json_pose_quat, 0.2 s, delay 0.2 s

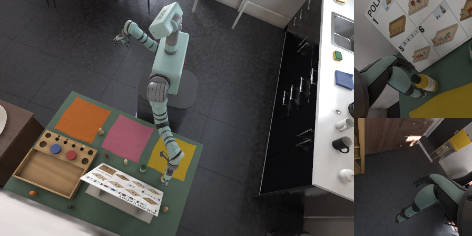R 378 -252 921, -16 0 -99, 99 0 -16, 81, tips 13 -10 103, 18 89 104, 3 90 105. L -135 605 896, 0 0 -100, -2 -100 0, 62, tips 13 -2 105, 18 -77 105, 3 -77 105. Base. Camera 4 854 2214, -9 -44 -89, -97 -17 19
{"right": {"position": [0.378, -0.252, 0.921], "rotation": [0.055, -0.705, -0.705, 0.056], "gripper": 0.081, "thumb": [0.013, -0.010, 0.103], "index": [0.018, 0.089, 0.104], "middle": [0.003, 0.090, 0.105]}, "left": {"position": [-0.135, 0.605, 0.896], "rotation": [0.001, 1.000, -0.012, -0.001], "gripper": 0.062, "thumb": [0.013, -0.002, 0.105], "index": [0.018, -0.077, 0.105], "middle": [0.003, -0.077, 0.105]}, "base": [0.000, 0.000, 0.000]}

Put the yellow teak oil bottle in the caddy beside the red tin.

{"left": {"position": [-0.135, 0.605, 0.885]}}
